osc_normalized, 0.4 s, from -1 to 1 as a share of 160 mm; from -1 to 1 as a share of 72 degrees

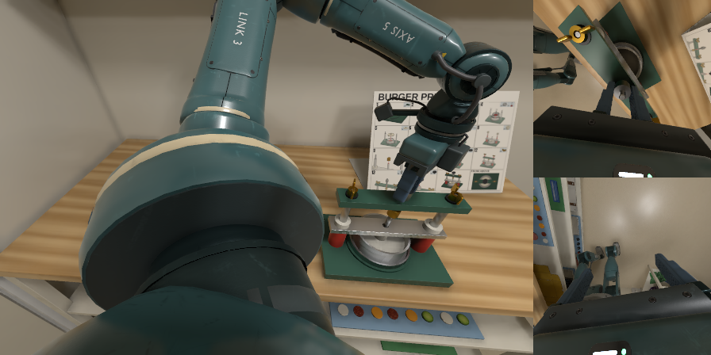R 307 -281 263, 0 0 -100, 0 -100 0, 110. L 399 299 196, 0 0 -100, 94 34 0, 27. Base. Head 72 39. Camera 55 81 484, 23 74 -64, 95 -30 0

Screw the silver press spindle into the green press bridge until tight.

[0.000, 0.000, 0.000, 0.000, 0.000, 0.000, -1.00, -0.001, 0.001, -0.002, -0.003, -0.004, -0.633, 1.00, 0.000, 0.000, 0.000, 0.000, 0.000]
